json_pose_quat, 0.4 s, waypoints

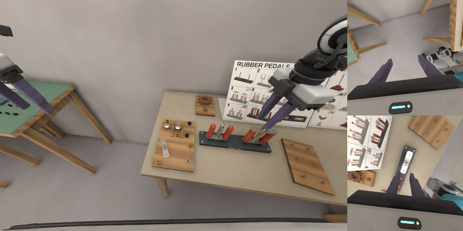R 402 -328 179, 0 0 -100, -100 -5 0, 33. L 433 453 229, 0 0 -100, -22 -98 0, 92. Base. Head -1 48. Camera 148 -2 497, 67 -1 -75, -2 -100 0
{"right": {"position": [0.402, -0.328, 0.179], "rotation": [0.001, -0.725, 0.689, -0.002], "gripper": 0.033}, "left": {"position": [0.433, 0.453, 0.229], "rotation": [0.001, -0.994, 0.110, -0.002], "gripper": 0.092}, "base": [0.000, 0.000, 0.000], "head": [-0.016, 0.842]}

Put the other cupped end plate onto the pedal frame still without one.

{"right": {"position": [0.399, -0.220, 0.179], "rotation": [-0.001, -0.873, 0.488, -0.001]}, "left": {"position": [0.434, 0.453, 0.229]}}
